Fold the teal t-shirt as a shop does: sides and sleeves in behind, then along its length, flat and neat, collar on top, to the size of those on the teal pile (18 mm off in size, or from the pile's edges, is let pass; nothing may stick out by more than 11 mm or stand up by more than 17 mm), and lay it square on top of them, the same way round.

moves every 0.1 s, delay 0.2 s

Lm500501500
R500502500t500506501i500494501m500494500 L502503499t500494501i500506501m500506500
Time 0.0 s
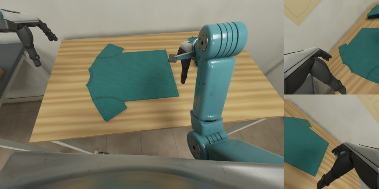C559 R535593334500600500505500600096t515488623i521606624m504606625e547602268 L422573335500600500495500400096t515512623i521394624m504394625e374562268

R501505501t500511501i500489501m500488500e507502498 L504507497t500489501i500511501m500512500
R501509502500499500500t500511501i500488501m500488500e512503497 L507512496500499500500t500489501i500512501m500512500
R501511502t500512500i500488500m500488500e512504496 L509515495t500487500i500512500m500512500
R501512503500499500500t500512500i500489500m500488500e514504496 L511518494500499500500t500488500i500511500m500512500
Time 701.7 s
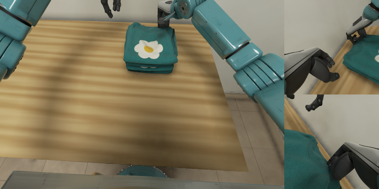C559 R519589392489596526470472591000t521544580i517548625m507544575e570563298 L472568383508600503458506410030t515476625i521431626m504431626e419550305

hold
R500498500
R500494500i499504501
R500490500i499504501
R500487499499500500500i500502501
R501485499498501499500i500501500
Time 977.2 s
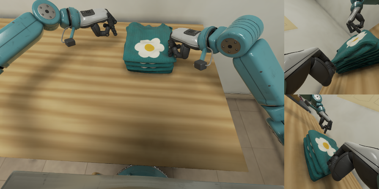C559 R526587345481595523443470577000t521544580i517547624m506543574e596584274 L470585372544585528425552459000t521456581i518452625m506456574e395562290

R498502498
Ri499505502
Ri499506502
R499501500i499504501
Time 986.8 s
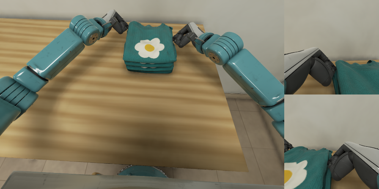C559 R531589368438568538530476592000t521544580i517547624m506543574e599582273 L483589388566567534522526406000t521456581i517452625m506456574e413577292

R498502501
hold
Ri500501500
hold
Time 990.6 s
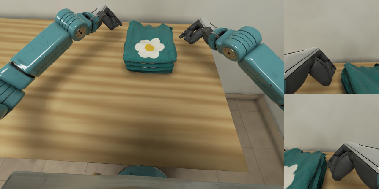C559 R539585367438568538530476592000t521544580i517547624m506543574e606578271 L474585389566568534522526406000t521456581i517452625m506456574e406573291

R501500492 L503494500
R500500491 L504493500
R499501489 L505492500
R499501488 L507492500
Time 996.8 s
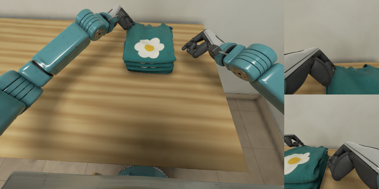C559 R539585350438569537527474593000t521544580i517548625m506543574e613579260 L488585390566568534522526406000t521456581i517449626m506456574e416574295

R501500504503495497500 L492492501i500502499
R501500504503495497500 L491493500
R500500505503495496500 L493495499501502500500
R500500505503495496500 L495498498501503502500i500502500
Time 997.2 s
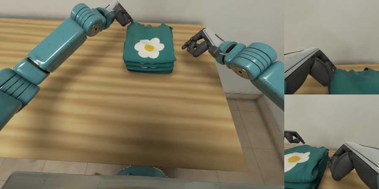C559 R539585351439571536520470593000t521544580i517548625m506543574e613577260 L486581390566568534522526406000t521456581i517452625m506456574e414573295

R501500505503494496500 L495499497502503503500
R501499505504494495500 L495499496503504503500
R501499506504494495500 L493499496503505503500i500499500
R501500506504493495500 L492499496504506504500
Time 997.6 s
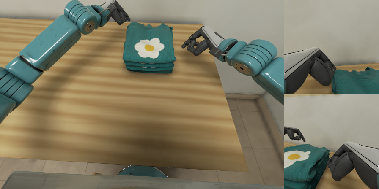C559 R540585353440573534511465593000t521544580i517548625m506543574e615575262 L483580389565568533518528406000t521456581i517453624m506456574e411571295

R501500506504493495500 L492499495504506504500
R501499506504493495500e504487505 L492498495504507504500
R501499506504493495500e504486506 L492498495504507505500
R501500507505493495500 L492498495505508505500
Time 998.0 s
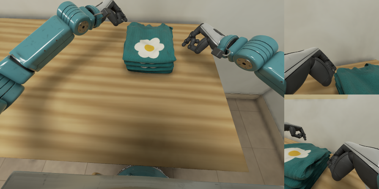C559 R540585355443575533500459591000t521544580i517548625m506543574e616571264 L480580387564570532510533406000t521456581i517453624m506456574e406570293

R501501506505492495500 L492500494505508505500
R501499506504492494500 L492499495505508506500
R501499506504492494500 L494499495506509506500
R501500507505492494500 L495500495506510506500
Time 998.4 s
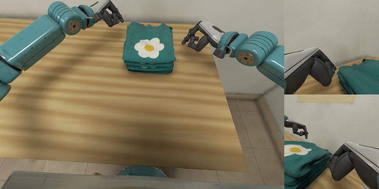C559 R540585358445577533487454588000t521544580i517548625m506543574e617566266 L477579385562572530497540408000t521456581i517452624m506456574e401566292

R501500507505493494500 L495500495506510507500
R501499507504493495500 L496500496506509507500
R501499506504492495500 L496500496506509506500
R501499507505493494500 L497501496506510506500
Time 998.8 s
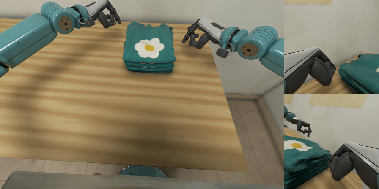C559 R541585361449580532471449581000t521544580i517548625m506543574e617560269 L474579382559576528479548415000t521456581i517452624m506456574e396561291

R500500506505493494500 L497502496506510507500
R500500506504493495500 L498503496506510507500
R501500506504493495500 L498503496506509507500
R501500506504493495500 L498503496506509506500
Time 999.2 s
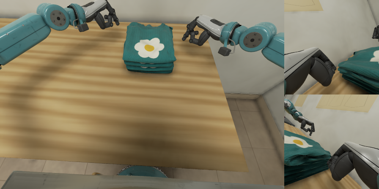C559 R541584364452582532459447574000t521544580i517548625m506543574e616556273 L472579381555579527463552423000t521456581i517452624m506456574e395558291

R500500505504493495500 L498503497506509506500
R500500505504494495500 L499503497506509506500
R501500505504494495500 L499504497505508506500
R501500504504494496500 L499504498505508506500
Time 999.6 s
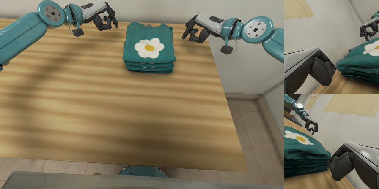C559 R542584366454583531449446567000t521544580i517548625m506543574e613558275 L471580379552581527450554433000t521456581i517452624m506456574e396560291

R501500504503495496500 L499503499505507505500
R500500504503495497500 L500504499504507505500
R500499504503495497500 L500504499504506504500
R501500503502496497500 L500504499503506504500
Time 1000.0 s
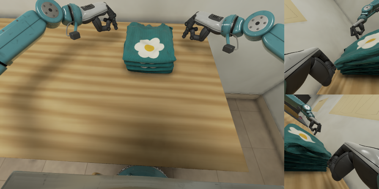C559 R542584368457584532439447558000t521544580i517548625m506543574e611560277 L471582378548583527436554445000t521456581i517452624m506456574e397562291

R500500503502497497500 L500503499503505504500
R500500503502497497500 L499502500503504503500
R501500503502497498500 L500502500502504502500
R500499502502498499500 L500503500502503502500
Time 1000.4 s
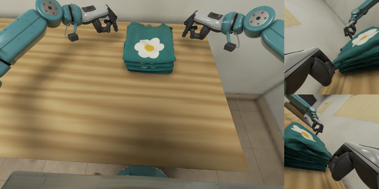C559 R542584370459585533433447552000t521544580i517548625m506543574e609561279 L471584378545585528429553454000t521456581i517452624m506456574e399563292

R500500501501499499500
L500500499
hold
L500500500
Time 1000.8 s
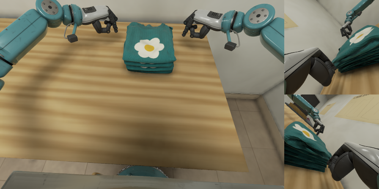C559 R542584371459585533430448549000t521544580i517548625m506543574e608561280 L470585378544585528425552459000t521456581i517452624m506456574e400563293

hold
R498497500499501499500e502492501
R496494499498502499500
R494491499497503498500
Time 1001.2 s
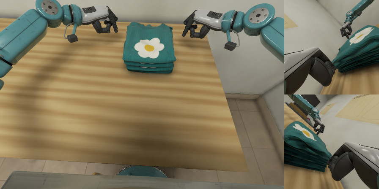C559 R542584371460585533430448549000t521544580i517548625m506543574e608561280 L470585378544585529425552459000t521456581i517452624m506456574e400563292

R492491498497503498500
R491489498497504497500
R490490498496505497500
R489492498496505497500
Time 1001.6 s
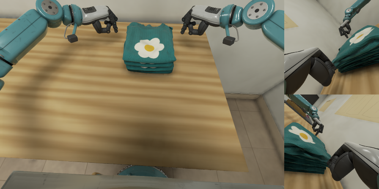C559 R540581370464588531431452554000t521544580i517548625m506543574e609556281 L471585378544585528425552459000t521456581i517452624m506456574e400563292

R488494497496506497500
R486495496495507497500
R485496496495508497500
R485498496495508497500e494486508
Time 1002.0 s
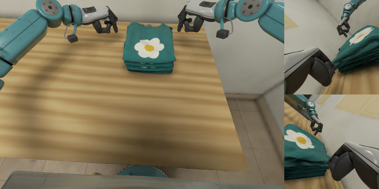C559 R535578369471591529434459562000t521544580i517548625m506543574e608550283 L471585378544585528425552459000t521456581i517452624m506456574e400563292

R486499496495508497500
R488499496495507497500
R489499497495506498500
R491502498497504499500
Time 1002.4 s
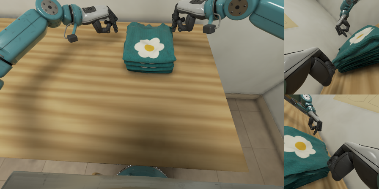C559 R529577367478594525440467573000t521544580i517548625m506543574e606544286 L471585377544585528425552459000t521456581i517452624m506456574e400563292

R493505498
R495507498
R496507499
R498507499
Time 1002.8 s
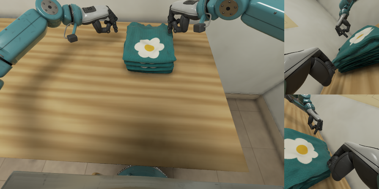C559 R526578366481596523443471577000t521544580i517548625m506543574e603543288 L471585377544585529425552459000t521456581i517452624m506456574e400563292

R500506500
R500506500
R500507500
R500507500
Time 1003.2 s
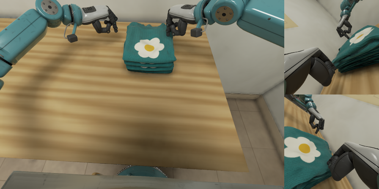C559 R525581366481596523443470576000t521544580i517548625m506543574e603545289 L471585377544585529425552459000t521456581i517452624m506456574e400563292

R500507500
R500506500
R500506500
hold
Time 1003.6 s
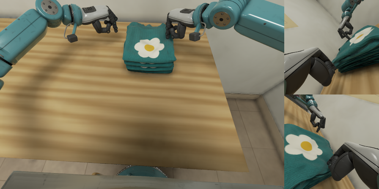C559 R525583366481596522443470576000t521544580i517548625m506543574e602546288 L471585377544585529425552459000t521456581i517452624m506456574e400563292

hold
hold
R500501500
R500504500
R500505500
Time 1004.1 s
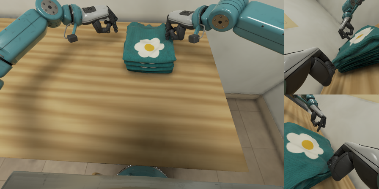C559 R525585366481596523443470576000t521544580i517548625m506543574e602547288 L471585377544585529425552459000t521456581i517452624m506456574e400563292

hold
R500501500
R500501500
R500502500i500499500
hold
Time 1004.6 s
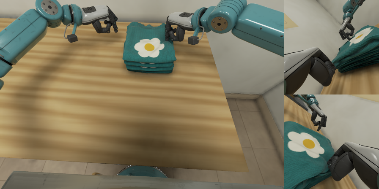C559 R525586366481595523443470576000t521544580i517548625m506543574e602548288 L471585377544585529425552459000t521456581i517452624m506456574e400563292

hold
R501502500
R502502500
R502502500
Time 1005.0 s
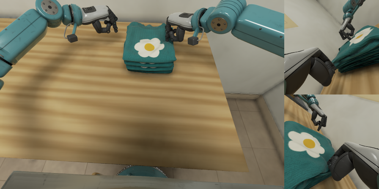C559 R525586366481595523443470576000t521544580i517547624m506543574e602548288 L471585377544585529425552459000t521456581i517452624m506456574e400563293

R502502500i500501500
hold
hold
hold
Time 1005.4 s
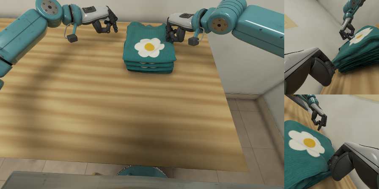C559 R525587366481595523443470576000t521544580i517547624m506543574e603548288 L471585377544585529425552459000t521456581i517452624m506456574e400563293

R500498500
R500495500
R500492500
R500490500i499503501
R500489500i499502501
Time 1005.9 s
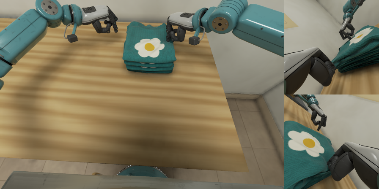C559 R526586366481596522443471576000t521544580i518546624m506543574e603548288 L471585377544585528425552459000t521456581i517452624m506456574e400563292

R500489500i500502501
R500488497
R500488494500501499500
R500489489
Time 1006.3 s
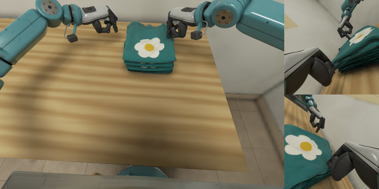C559 R526582366481596522443470576000t521544580i517547624m506543574e603546288 L471584377544585529425552459000t521456581i517452624m506456574e400563292

R500491486
R499494486
R499498487
R499501487
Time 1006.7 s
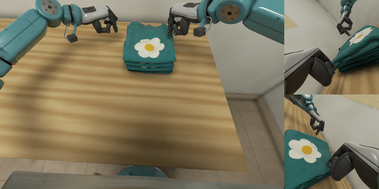C559 R526577361482596523443471577000t521544580i518548625m506543574e605544287 L471584377544585529425552459000t521456581i517452624m506456574e400563292

R499503488
R499505490
R499506491
R499505492
